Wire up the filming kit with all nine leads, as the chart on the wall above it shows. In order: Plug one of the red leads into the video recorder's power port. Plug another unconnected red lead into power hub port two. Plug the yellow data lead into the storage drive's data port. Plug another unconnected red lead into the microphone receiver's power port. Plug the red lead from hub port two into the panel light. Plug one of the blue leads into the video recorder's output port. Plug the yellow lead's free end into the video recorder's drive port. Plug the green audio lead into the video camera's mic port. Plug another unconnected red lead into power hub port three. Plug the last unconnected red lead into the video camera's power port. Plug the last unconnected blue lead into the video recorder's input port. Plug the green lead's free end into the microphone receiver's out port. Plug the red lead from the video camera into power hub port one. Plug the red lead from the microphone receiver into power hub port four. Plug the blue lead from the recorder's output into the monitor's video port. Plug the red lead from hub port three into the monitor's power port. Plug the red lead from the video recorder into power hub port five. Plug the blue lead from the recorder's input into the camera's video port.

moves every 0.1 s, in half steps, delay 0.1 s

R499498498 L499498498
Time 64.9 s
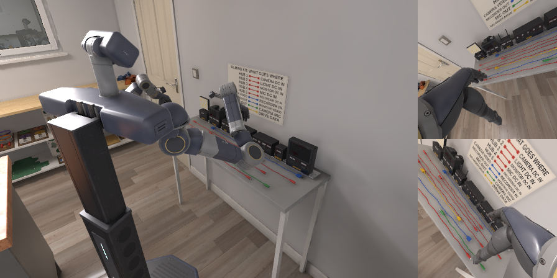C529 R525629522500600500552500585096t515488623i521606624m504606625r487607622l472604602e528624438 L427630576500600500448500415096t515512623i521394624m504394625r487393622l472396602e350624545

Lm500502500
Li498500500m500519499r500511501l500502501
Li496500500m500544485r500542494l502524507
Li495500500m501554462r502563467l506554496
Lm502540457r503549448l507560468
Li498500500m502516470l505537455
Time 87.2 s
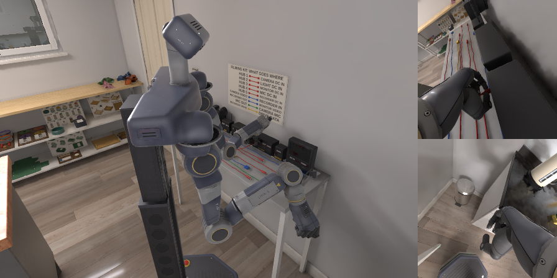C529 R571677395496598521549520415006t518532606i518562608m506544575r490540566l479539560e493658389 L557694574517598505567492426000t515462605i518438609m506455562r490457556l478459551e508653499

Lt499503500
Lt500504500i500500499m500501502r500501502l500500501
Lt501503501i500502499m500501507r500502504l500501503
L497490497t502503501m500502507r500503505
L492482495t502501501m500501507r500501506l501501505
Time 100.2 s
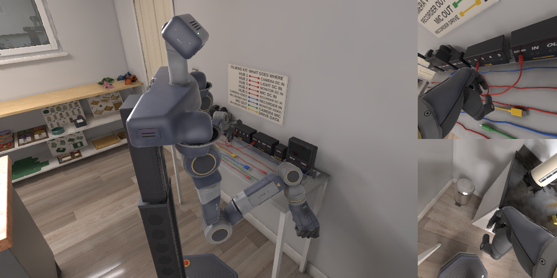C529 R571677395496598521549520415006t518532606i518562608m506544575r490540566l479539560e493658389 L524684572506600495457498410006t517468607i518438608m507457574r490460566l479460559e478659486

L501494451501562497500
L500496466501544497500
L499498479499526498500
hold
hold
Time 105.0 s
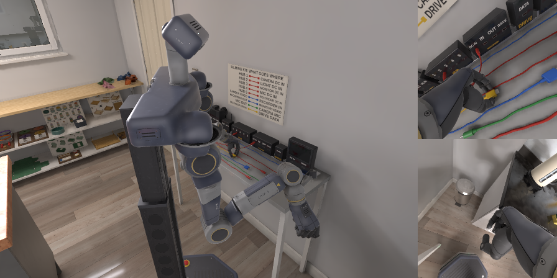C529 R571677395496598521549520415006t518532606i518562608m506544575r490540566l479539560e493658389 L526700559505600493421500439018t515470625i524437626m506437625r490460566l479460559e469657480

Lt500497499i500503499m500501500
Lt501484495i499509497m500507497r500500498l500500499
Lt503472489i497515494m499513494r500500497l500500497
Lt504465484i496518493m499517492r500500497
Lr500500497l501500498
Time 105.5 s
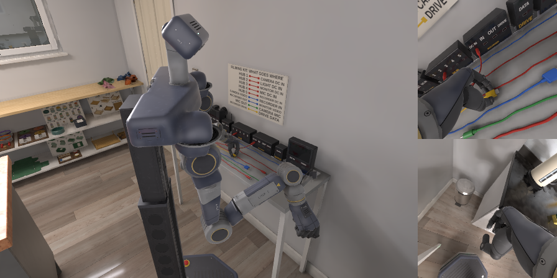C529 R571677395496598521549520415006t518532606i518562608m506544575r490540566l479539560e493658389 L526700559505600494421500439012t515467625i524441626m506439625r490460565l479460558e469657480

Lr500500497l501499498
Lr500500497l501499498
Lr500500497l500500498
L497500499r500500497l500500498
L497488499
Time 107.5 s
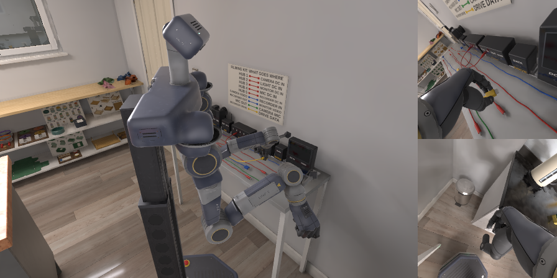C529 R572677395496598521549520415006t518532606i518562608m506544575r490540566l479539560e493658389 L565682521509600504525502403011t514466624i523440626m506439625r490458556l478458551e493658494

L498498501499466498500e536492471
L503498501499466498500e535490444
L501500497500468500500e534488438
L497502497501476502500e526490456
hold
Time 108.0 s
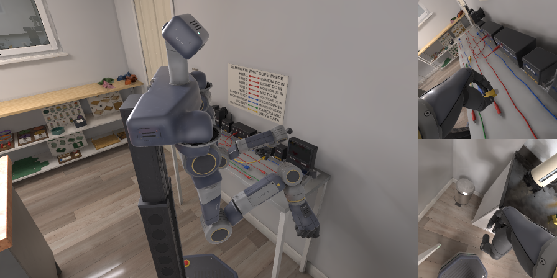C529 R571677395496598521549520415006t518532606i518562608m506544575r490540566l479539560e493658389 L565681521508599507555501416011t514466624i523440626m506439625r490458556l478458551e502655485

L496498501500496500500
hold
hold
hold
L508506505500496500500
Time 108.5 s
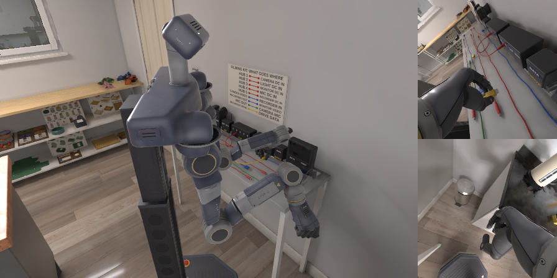C529 R571677395496598521549520415006t518532606i518562608m506544575r490540566l479539560e493658389 L564682521507600507560502420011t514466624i523440626m506439625r490458556l478458551e504655483

L518512513499492498500
L533520524501484497500
L547528534503478497500
L555526539503478497500
L556520541502484499500
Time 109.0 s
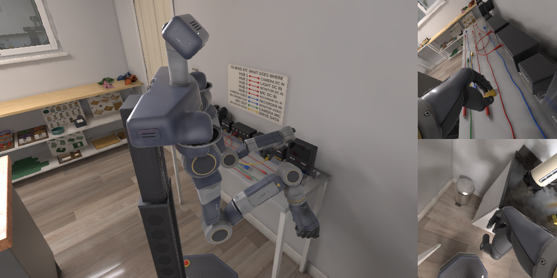C529 R571677395496598521549520415006t518532606i518562608m506544575r490540566l479539560e493658389 L572686526507599509568502427011t514466624i523440626m506439625r490458556l478458551e512651482

L550510537502492499500
L539502530
L525498521
L513498512499500498500
L508498505
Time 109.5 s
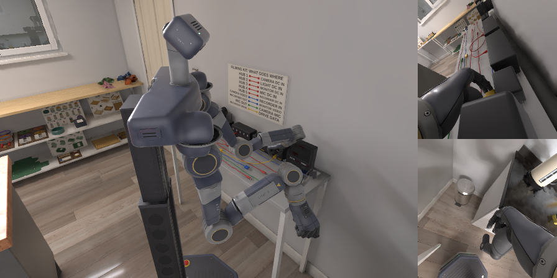C529 R571677395496598521549520415006t518532606i518562608m506544575r490540566l479539560e493658389 L584689535506599511574502433011t514466624i523440626m506439625r490458556l478458551e527643486

L506498500499502498500
L508498499501506497500
L513498500
L514498503503504497500
L515498507506504493500
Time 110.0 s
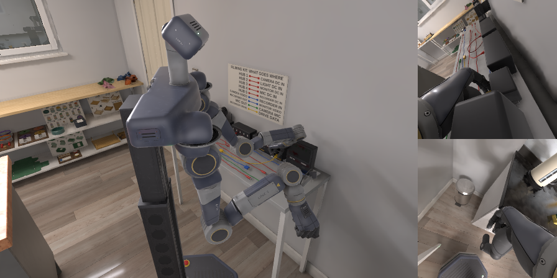C529 R571677395496598521549520415006t518532606i518562608m506544575r490540566l479539560e493658389 L586689535507599510573502431011t514465624i523440626m506439625r490458556l478458551e528642487

L518498508507504491500
L521498509507504491500i498520492r500499500
L519500510506504493500t508468486
hold
L517498504
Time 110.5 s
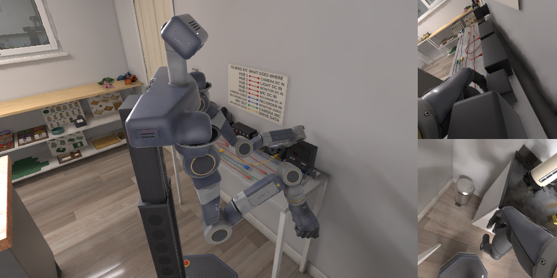C529 R571676395496598521549520415006t518532606i518562608m506544575r490540566l479539560e493658389 L588689537511598515572503430010t509464623i523440626m506437626r490457556l478458551e527642487

L517498504500502496500
hold
hold
L507498502
L500500500
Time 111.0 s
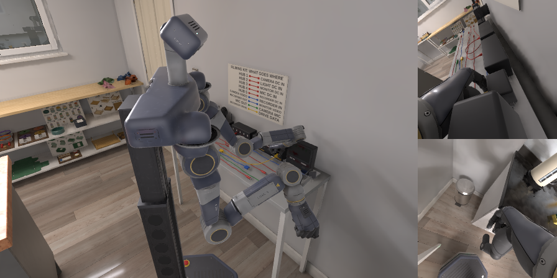C529 R571676394496598521549520415006t518532606i518562608m506544575r490540566l479539560e493658389 L588689537511598515572503430010t509464624i523440626m507437626r490457556l478458551e528642487

L495500498
L490500497t506476490i498514495m499514494
Lt502491497i499505498m499505498
L492500496t499500500i499499500m500499500
Lt499502500i499498500m500498500
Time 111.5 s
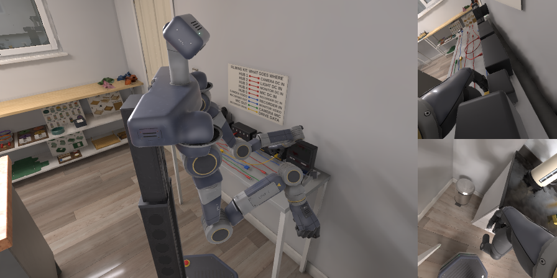C529 R572677395496598521549520415006t518532606i518562608m506544575r490540566l479539560e493658389 L587689537513598515571502430012t510465624i524439626m507437626r490457556l478458551e525645486

Lt499503500i500497500m500497500
Lt500503500i500496500m500496500
Lt502506500i500495500r500501502l501502502
Lt504504500i500497499m499500499r500502506l500501503
Li500499499r500501504l501502505
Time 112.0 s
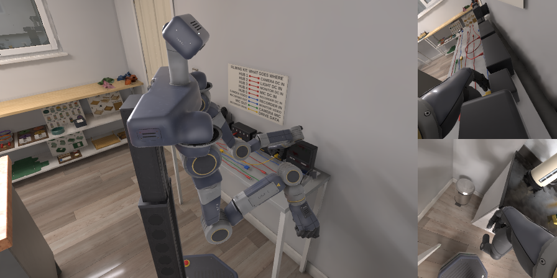C529 R571677395496598521549520415006t518532606i518562608m506544575r490540566l479539560e493658389 L586690537513598515571502430023t511471624i523434626m507432626r490458558l479459552e524645486

Lt503500500l500501503
Li500501500m500501500r500500502
L497490499t501500500l500500502
L492482495r500500502
L480472486r500500502
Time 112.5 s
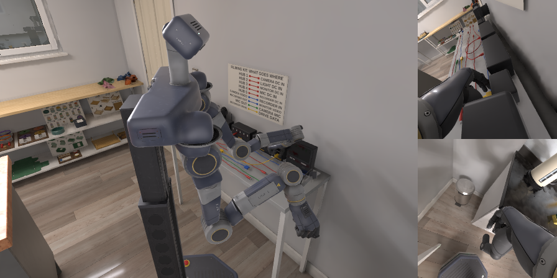C529 R571677395496598521549520415006t518532606i518562608m506544575r490540566l479539560e493658389 L586688536513598515571502430023t515472624i523434625m506434625r490459563l478460557e524645486

L467464476r500500502l500500502
L460470466500506500500r500500502
L459482458497514499500
L465490447493532498500r500501501
L474492437489550500500r500501501l501501501
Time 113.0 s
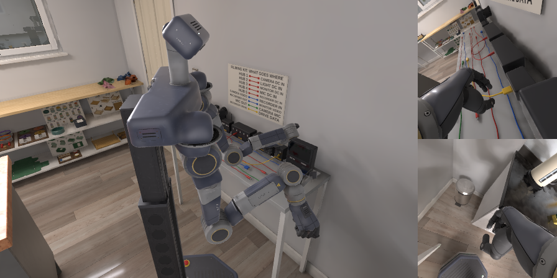C529 R571677395496598521549521415006t518532606i518562608m506544575r490540566l479539560e493658389 L577682528515598513565500424023t515472624i523434625m506434625r490459565l478460559e515650483

L478490429488562502500
L478490425486568503500
L478490423484572504500
L480490424485572506500
L482490423486572507500
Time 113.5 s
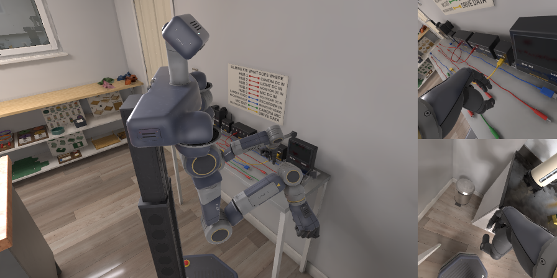C529 R571677395496598521549521415006t518532606i518562608m506544575r490540566l479539560e493658389 L572679506514599491508489401023t515472624i523434625m506434625r490460566l479461560e496657484

L481490426486570509500
L483490438491558510500
L489492453494542507500
L493496475497524503500
L495498491
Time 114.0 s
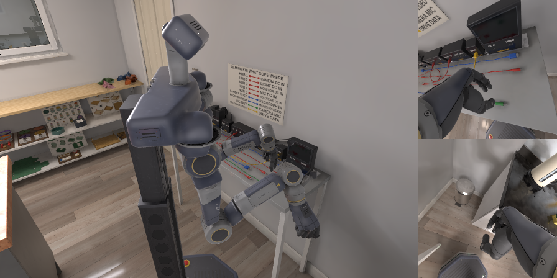C529 R571677395496598521549521415006t518532606i518562608m506544575r490540566l479539560e493658389 L568677489498598479458480411023t515472624i523434625m506434625r490460566l479461560e489658487

L497500499498502501500
hold
hold
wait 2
L497498499
B500503503
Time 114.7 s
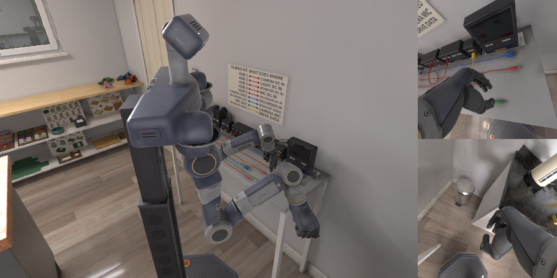C529 R571677395496598521549520415006t518532606i518562608m506544575r490540566l479539560e493658389 L567677489497597478456479412023t515472624i523434625m506434625r490460566l479461560e488658487

B501509509
B502515516
B503521523
B504527529
B504533535
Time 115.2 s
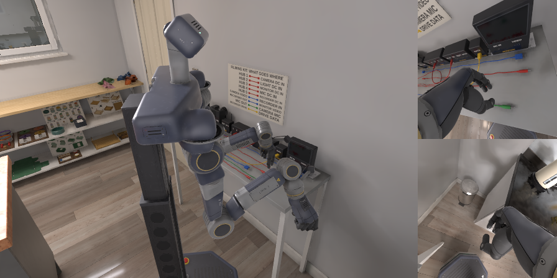C529 R574677405495598521553521418006t518532606i518562608m506544575r490540566l479539560e496658396 L565677499498598478461479410023t515472624i523434625m506434625r490460566l479461560e487658494

B504538541
B505543546
B505547551
B505552556
L497500503 B506556561
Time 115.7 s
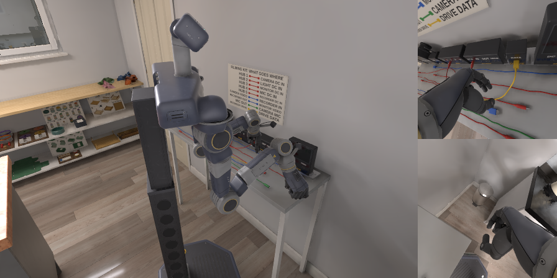C529 R578677446491598520566521427006t518532606i518562608m506544575r490540566l479539560e503658424 L555677537502598478476479405023t515472624i523434625m506434625r490460566l479461560e478658519

B506559564
B506562567
B506565570
B506568573
B505569574
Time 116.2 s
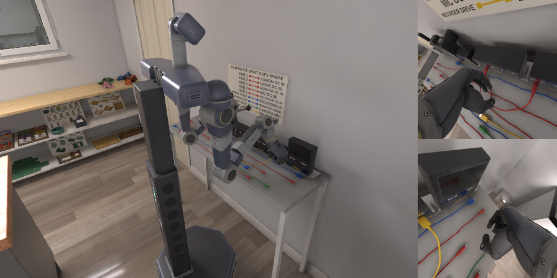C529 R573677508487598517582521446006t518532606i518562608m506544575r490540566l479539560e505658468 L528677591507598479500479402023t515472624i523434625m506434625r490460566l479461560e457659554

B505569575
B506570575
B506570575
B506569575
B506568573
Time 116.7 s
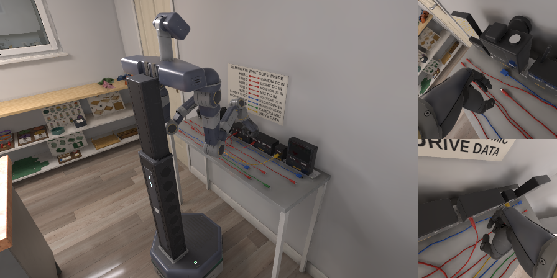C529 R547677575482598512594521471006t518532606i518562608m506544575r490540566l479539560e494658517 L480677641513597482528479406023t515472624i523434625m506434625r490460566l479461560e423659586

B506566571
B506564569
B505561566
B505558562
B505554558
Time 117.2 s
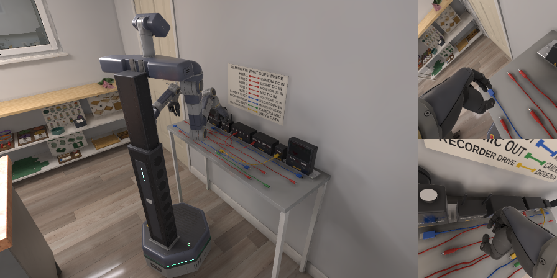C529 R507677629480598507598520497006t518532606i518562608m506544575r490540566l479539560e471658559 L424677675517597486552479417023t515472624i523434625m506434625r490460566l479461560e385659606

B506549554
B505544549
B505540543
B504535537
B504529532
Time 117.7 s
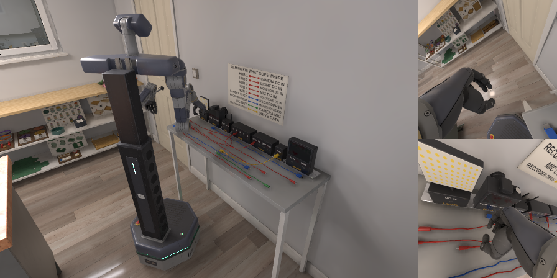C529 R468677661479598503596520517006t518532606i518562608m506544575r490540566l479539560e447658585 L379677689520597490567479429023t515472624i523434625m506434625r490460566l479461560e354659614

B503524526
B502518519
B501512512
B501505506
hold
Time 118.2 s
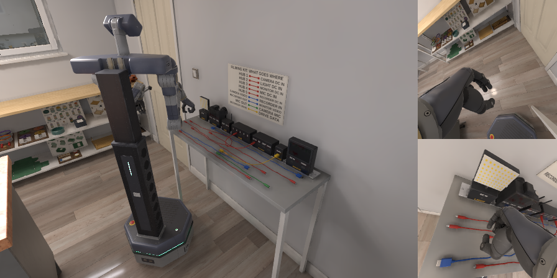C529 R449676672479598501595520525006t518532606i518562608m506544575r490540566l479539560e435658595 L357677693521597491573479435023t515472624i523434625m506434625r490460566l479461560e339658615

hold
hold
hold
hold
R512498487501496497500
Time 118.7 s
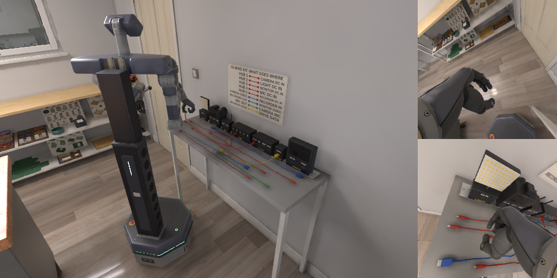C529 R449677672478598501594521526006t518532606i518562608m506544575r490540566l479539560e435658595 L357677693521598492574479436023t515472624i523434625m506434625r490460566l479461560e339658616

R532498471500492496500
R557500447502488493500
R578500428505482490500
R589500418507480489500
R592498414505478490500
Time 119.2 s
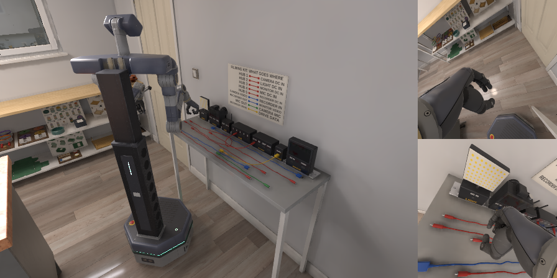C529 R461677662484599501592515535006t518532606i518562608m506544575r490540566l479539560e434659583 L357677693521597492574479436023t515472624i523434625m506434625r490460566l479461560e339658616

R592498414506478487500
R591502417506478487500
R586512421507480489500
R577526431507482491500
R552552451504488492500
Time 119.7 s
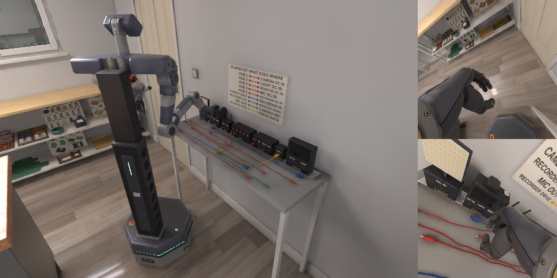C529 R487678640493600504584504554006t518532606i518562608m506544575r490540566l479539560e426655565 L357677693521597492574479436023t515472624i523434625m506434625r490460566l479461560e339658616

R526572473502494495500
R508576488
R500568496
R497544499
R497520499
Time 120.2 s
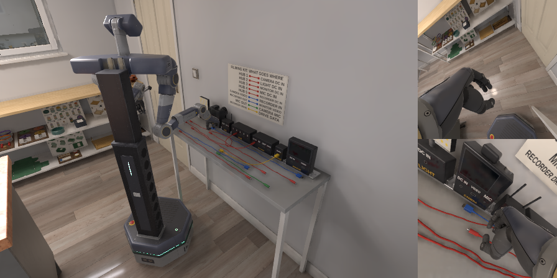C529 R495697633496600506581500559006t518532606i518562608m506544575r490540566l479539560e421653559 L357677693521598492574479436023t515472624i523434625m506434625r490460566l479461560e339658616

R497506499
R497502499
hold
R499498498500498500500
hold
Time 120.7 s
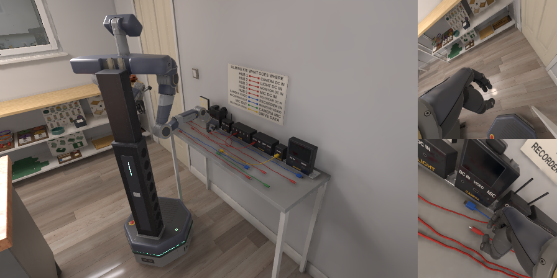C529 R495698633496600506581500559006t518532606i518562608m506544575r490540566l479539560e421652558 L357677693521598492574479436023t515472624i523434625m506434625r490460566l479461560e339658616

R498498501500500500500
hold
hold
R495504504
R491510510500502500500
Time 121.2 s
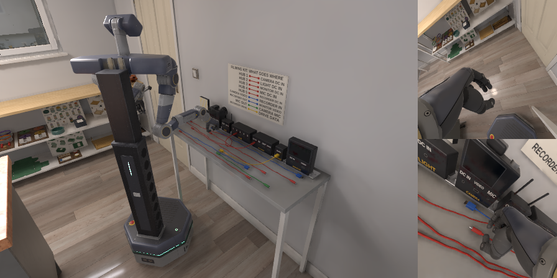C529 R495698633496600506581500559006t518532606i518562608m506544575r490540566l479539560e421652558 L357677693521598492574479436023t515472624i523434625m506434625r490460566l479461560e339658616

R490518508
R493524505
R496528500498500501500
R499526498
R499516498
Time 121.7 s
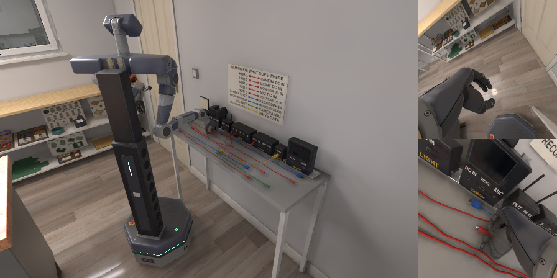C529 R493704635496600505581500558006t518532606i518562608m506544575r490540566l479539560e422653559 L357677693521598492574479436023t515472624i523434625m506434625r490460566l479461560e339658616

R499508498
hold
R499504498500500500500
Rt499500500
Ri499501501
hold
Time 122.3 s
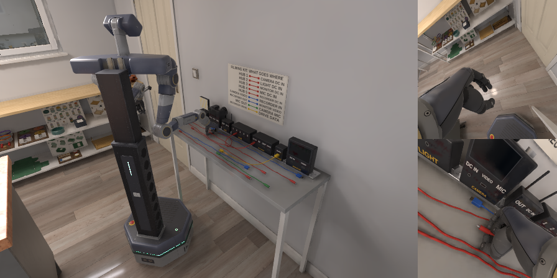C529 R493706635496600506581500558006t518532606i518561607m506544575r490540566l479539560e422653559 L357677693521597492574479436023t515472624i523434625m506434625r490460566l479461560e339658616

Rt500500501
R499502496t500504501i500497501
Ri500496501
Rt500504500i500495500
Rt500498500i500499500
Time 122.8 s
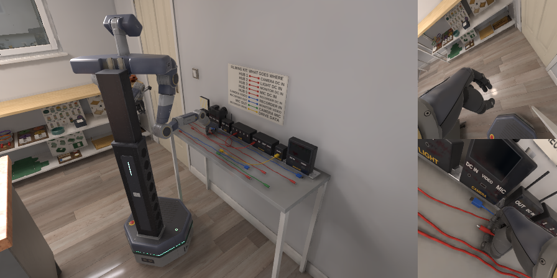C529 R493705635496600506581500558002t517534607i518560608m506544575r490540566l479539560e422653559 L357677693521597492574479436023t515472624i523434625m506434625r490460566l479461560e339658616

Rt501510494i502489494m500500498r500500499l500500499
Rt503521485i505480485m500500497r500500497l500500497
Rt505529478i507475479m500500497l501500497
Rt505527480i506476480m500500497r500500497
Ri507474480m500500497r500500497l501501498
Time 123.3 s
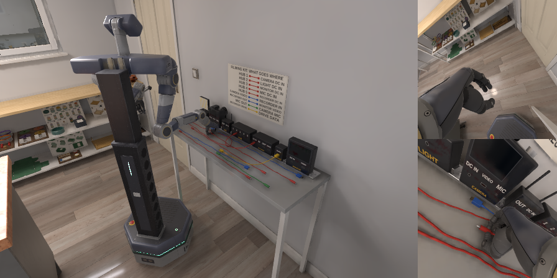C529 R493706635496600506581500558000t517537604i519557606m506544572r490540563l479539557e422653559 L357677693521598492574479436023t515472624i523434625m506434625r490460566l479461560e339658616

Rt505526482m500500497l500500498
Rm500500497r500500497l500500498
R499498498i507473479m500500497l500500498
R499488496t505525481m500500497r500501497l500501498
R502472493
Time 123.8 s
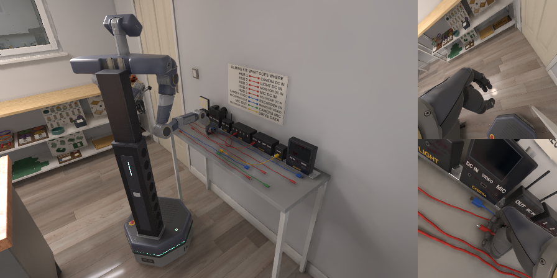C529 R493706635496600505581500558000t518538604i519558607m507544567r491540559l479540554e422653559 L357677693521597492574479436023t515472624i523434625m506434625r490460566l479461560e339658616

R514446474500506500500i507473478m500500497l500501498
R526428450500514500500m500501498r499501499
R536430431501532502500
R540444423499552503500
R528466443497564503500t504525481m500501499r500501499l500501499
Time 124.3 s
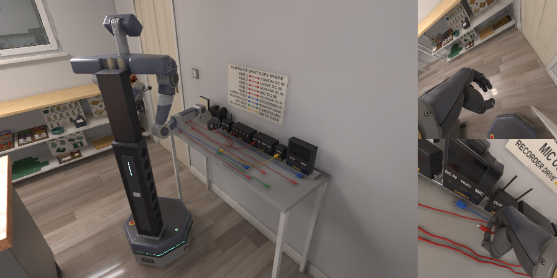C529 R498692625496600506588501547000t518538604i519557607m507544563r490542557l478541551e419652559 L357677693521598492574479436023t515472624i523434625m506434625r490460566l479461560e339658616

R514486469500570504500
R504496488500574504500
R500500496499574503500
R498500501499574503500
R498500501501572504500
